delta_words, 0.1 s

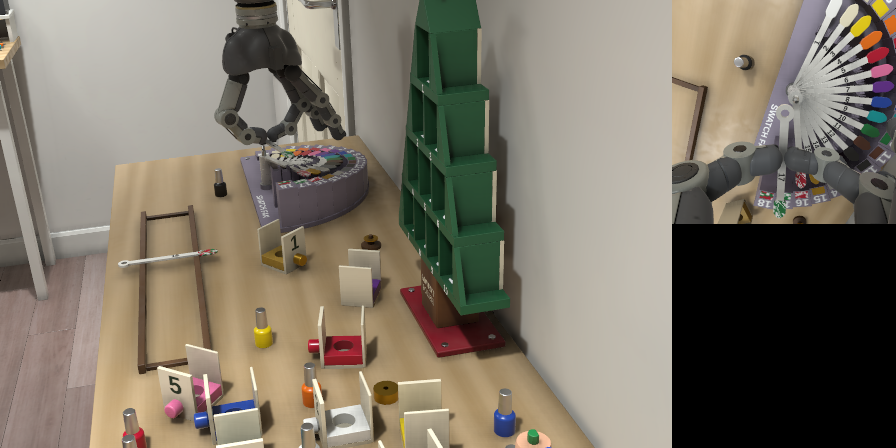R -128 410 1232, -1 100 -1, 88 1 48, 1, tips 0 -14 158, 30 105 171, 0 10 160, -30 106 170. Camera 513, -2 41 91, 100 6 0

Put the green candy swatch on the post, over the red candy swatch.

R right 5 down 11 away 9 cw 2 close 1t500502499i500500500m500496498r500501500
